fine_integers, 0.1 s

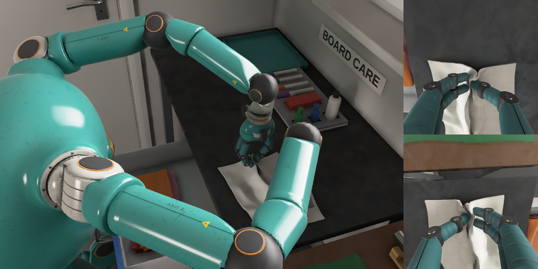R 495 -333 842, -1 0 -100, -99 17 1, 4, tips 0 -10 143, 12 11 145, -12 11 145. L 521 -151 840, -1 0 -100, 99 -17 -1, 2, tips 0 8 143, 12 -11 145, -12 -11 145. Base. Camera 56 -749 1622, 34 65 -68, 89 -46 -1
49496,-33272,84208,20252,-24001,-105,351,0,-998,14328,1151,1071,14506,-1152,1055,14491,52111,-15128,84001,-23955,-20190,164,158,0,796,14266,1152,-1087,14502,-1152,-1056,14493,0,0,0

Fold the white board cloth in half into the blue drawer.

49496,-33271,85408,20243,-24008,-110,0,0,776,13414,1151,-329,13888,-1152,-341,13883,52021,-15081,85201,-23948,-20183,166,0,0,-699,13444,1151,285,13889,-1152,325,13876,-4,3,0
